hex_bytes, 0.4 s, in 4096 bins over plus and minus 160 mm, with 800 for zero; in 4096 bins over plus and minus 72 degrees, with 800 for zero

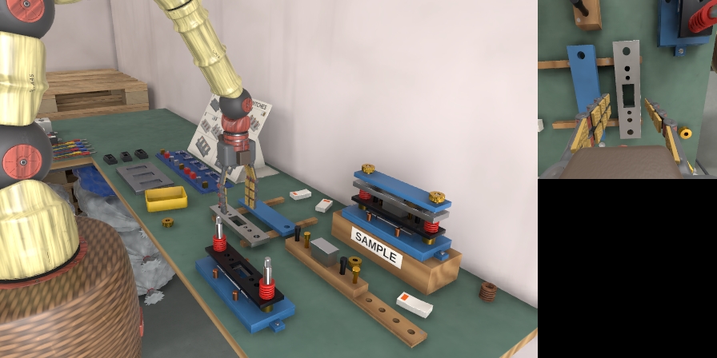R -77 492 1004, 1 100 -1, -83 0 -55, 70. Base. Camera 570, 1 38 92, 100 -2 0

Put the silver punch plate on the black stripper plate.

7FF80B85880080080077E800800800
